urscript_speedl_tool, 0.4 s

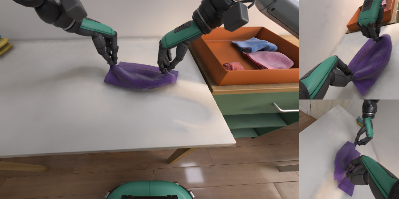R 65 223 290, 1 100 -1, -97 1 26, 0, tips 16 50 122, 24 64 126, 4 45 123, -13 49 122, -27 52 110. L -128 215 323, 2 100 0, -59 1 -81, 0, tips 15 -40 125, 20 -51 126, 4 -52 125, -13 -47 121, -28 -49 109. Base. Head 0 32. Camera 1086, 0 80 59, 100 0 0

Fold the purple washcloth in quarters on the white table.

speedl(in_tool([0.079, -0.001, -0.044, 0.00, 0.01, -0.20]), a=5) # right
rq_move(255) # right
set_thumb([0.000, 0.000, 0.000]) # right
set_index([0.000, 0.000, 0.000]) # right
set_middle([0.000, 0.000, 0.000]) # right
set_ring([0.000, 0.000, 0.000]) # right
set_little([0.000, 0.000, 0.000]) # right
speedl(in_tool([0.021, 0.060, -0.030, 0.00, -0.02, 0.00]), a=5) # left
rq_move(255) # left
set_thumb([0.000, 0.000, 0.000]) # left
set_index([0.000, 0.000, 0.000]) # left
set_middle([0.000, 0.000, 0.000]) # left
set_ring([0.000, 0.000, 0.000]) # left
set_little([0.000, 0.000, 0.000]) # left
set_base([0.000, 0.000, 0.000])
set_head([0.00, 0.00])
